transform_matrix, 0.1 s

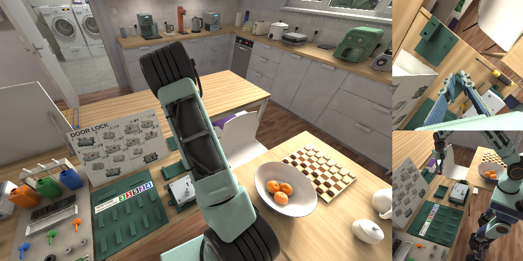R 562 -62 139, 1 0 -100, -50 -86 -1, 18. Base. Camera -3 104 772, 67 -27 -69, -37 -93 0
matrix: 0.865 -0.502 0.014 0.562 -0.502 -0.865 0.000 -0.062 0.012 -0.007 -1.000 0.139; gripper: 0.018
base: 0.000 0.000 0.000

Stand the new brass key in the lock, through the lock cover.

matrix: 0.941 -0.338 0.027 0.612 -0.338 -0.941 0.008 -0.079 0.023 -0.017 -1.000 0.139
